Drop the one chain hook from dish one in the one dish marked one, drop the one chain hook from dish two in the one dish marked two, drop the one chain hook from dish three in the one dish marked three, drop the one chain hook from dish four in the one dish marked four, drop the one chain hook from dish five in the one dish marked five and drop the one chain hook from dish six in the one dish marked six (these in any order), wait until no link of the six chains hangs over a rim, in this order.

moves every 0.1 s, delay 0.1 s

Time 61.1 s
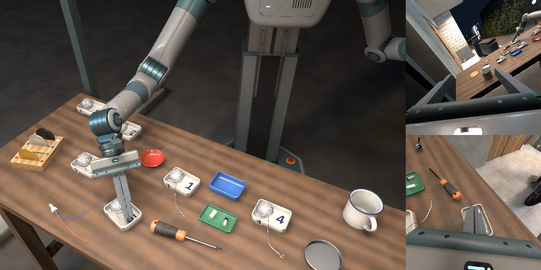C542 R449696381523575438406500466001e456657504 L669633440438519424431534564128e685660562

hold
R499499501
hold
hold
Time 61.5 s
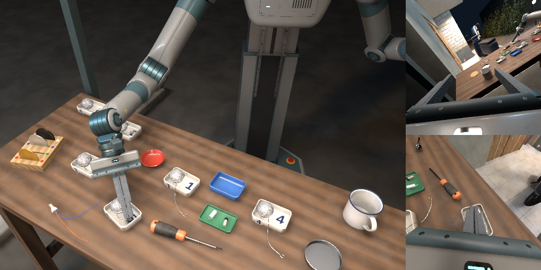C542 R448696381523575438406500466001e456656504 L669633440438519424431534564128e685660562

hold
R500499501500500500523
hold
hold
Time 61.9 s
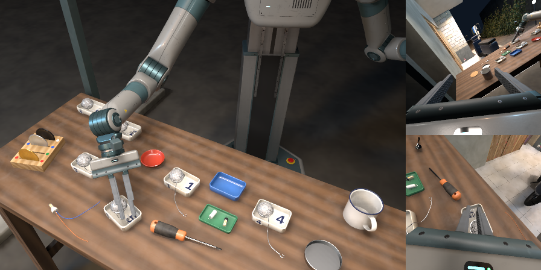C542 R448696381523575438406500466024e456656504 L669633440438519424431534564128e685660562

hold
R500498501
R500493501
R500486501
